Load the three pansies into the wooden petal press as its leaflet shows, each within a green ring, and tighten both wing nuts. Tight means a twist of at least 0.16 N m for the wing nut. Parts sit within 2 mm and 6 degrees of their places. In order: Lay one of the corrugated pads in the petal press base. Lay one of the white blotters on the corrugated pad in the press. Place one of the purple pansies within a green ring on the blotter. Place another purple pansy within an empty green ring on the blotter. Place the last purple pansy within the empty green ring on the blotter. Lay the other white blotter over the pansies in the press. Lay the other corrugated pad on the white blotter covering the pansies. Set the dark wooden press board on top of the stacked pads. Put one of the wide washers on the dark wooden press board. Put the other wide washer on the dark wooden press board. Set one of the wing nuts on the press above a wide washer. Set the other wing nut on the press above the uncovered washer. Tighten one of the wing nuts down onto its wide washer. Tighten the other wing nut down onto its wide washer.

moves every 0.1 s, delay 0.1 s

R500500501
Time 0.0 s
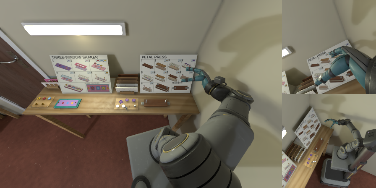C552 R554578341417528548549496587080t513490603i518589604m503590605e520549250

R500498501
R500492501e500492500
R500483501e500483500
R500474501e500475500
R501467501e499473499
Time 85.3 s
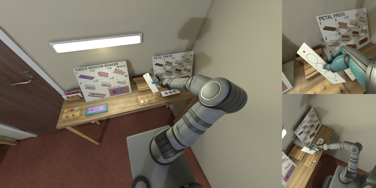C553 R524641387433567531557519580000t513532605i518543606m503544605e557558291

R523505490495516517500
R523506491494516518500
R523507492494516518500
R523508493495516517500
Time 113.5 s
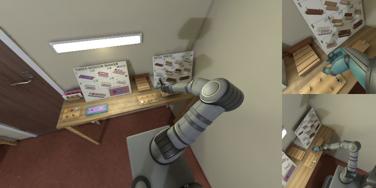C553 R528654385430566528562534571020t512523604i517556605m504556605e562563295

R480496513507483485500
R481497514507483484500
R480497515507483484500
R480498516507484484500
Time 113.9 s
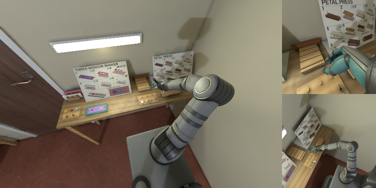C553 R521653389440577520549516586020t512523604i517556605m504556605e555562301

R480498517507484484500
R480498518507484484500
R480497519507484484500
R480498520507484484500
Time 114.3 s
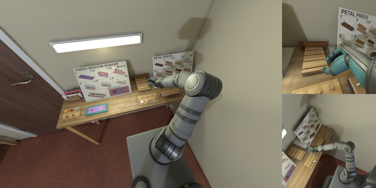C553 R514653395452586516533500594020t512523604i517556605m504556605e549562306

R480498523507484484500
R479499527507484484500
R479499531507484483500
R479499539507484483500
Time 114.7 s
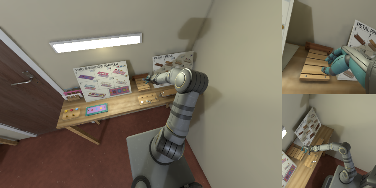C553 R508653404466593516513488598020t512523604i517556605m504556605e541564312

R479500547507484483500
R479500556507485483500
R479501560508485483500
R480502560508486484500
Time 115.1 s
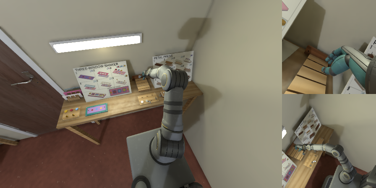C553 R501653421481597518492480598020t512523604i517556605m504556605e528573321

R482505555507487485500
R486510543505490489500
R490515529504494493500
R496518517
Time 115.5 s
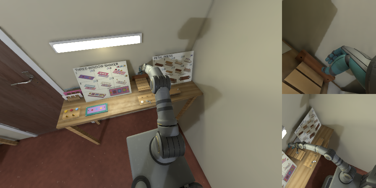C553 R496655436492597522476477594020t512523604i517556605m504556605e522586328

R499518510
R500513505
R500506502500500500500
hold
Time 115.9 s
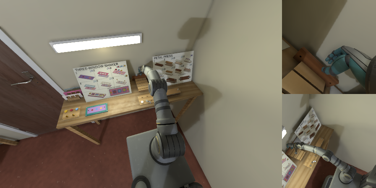C553 R495661439494597524475476594020t512523604i517556605m504556605e520595332

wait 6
R501500500
hold
hold
R501507501
R501514503
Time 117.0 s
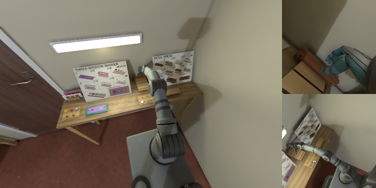C553 R496661440494597524475476594020t512523604i517556605m504556605e520596332

R501519505
R500518505
R500513503
hold
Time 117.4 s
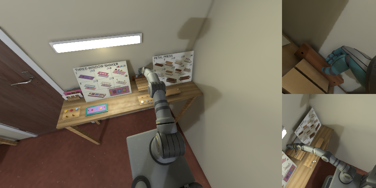C553 R496667441494597523475476594020t512523604i517556605m504556605e520602333

hold
Rt500503500i500498500m500498500
Rt500505500i500496500m500495500
Rt500505500
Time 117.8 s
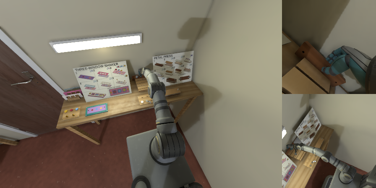C553 R496668441494597523475476594018t513524604i517555605m504555605e520602333

Rt500505500i500496500m500495500
Rt500504500i500496500m500495500
Rt500504500i500496500m500495500
Rt500499500i500496500m499500500
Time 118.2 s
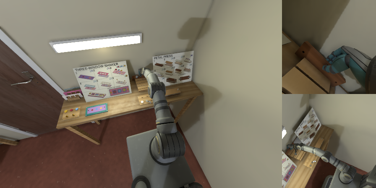C553 R496668441494597524475476594008t513528605i517550605m504549606e520602333

hold
Rt501507498i500498499m500498499
Rt501513496i500495498m501495498
Rt502517495i500493497m501494498
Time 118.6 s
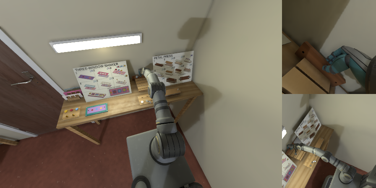C553 R496668441494597523475476594007t513529604i518549605m503549605e520602333

Rt501514495
Ri499492497
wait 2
R501489500
R501477500
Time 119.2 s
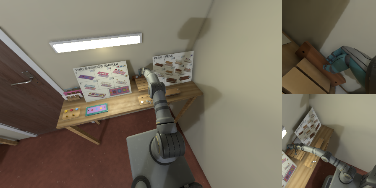C553 R496668441494597523475476594005t513530604i517548605m504549606e520602333

R501462499
R501453496
R505450486498504504500
R509455475496508508500
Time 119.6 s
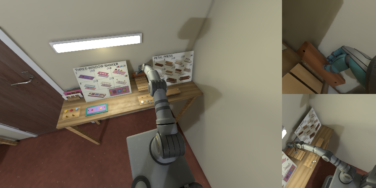C553 R496654440493597523476476594005t513530604i517548605m504548606e520592331

R514466464495512513500
R516478458494514515500
R517486455494515517500
R517490454493516517500
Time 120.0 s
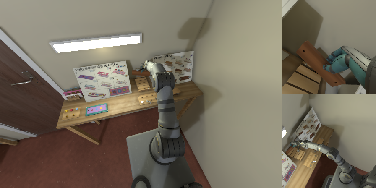C553 R501644427481596520494479598005t513530604i517548605m504548606e524574321

R517491455493516517500
R518492456493516517500
R519493459493516517500
R520495462493516517500
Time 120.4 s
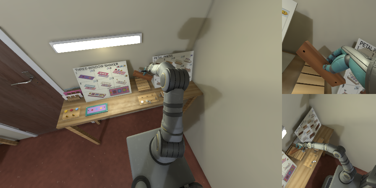C553 R506641412465592518516487598005t513530604i517548605m504548605e531563311

R521497466493516517500
R522498468493517516500
R523499471493517516500
R524499472493517516500
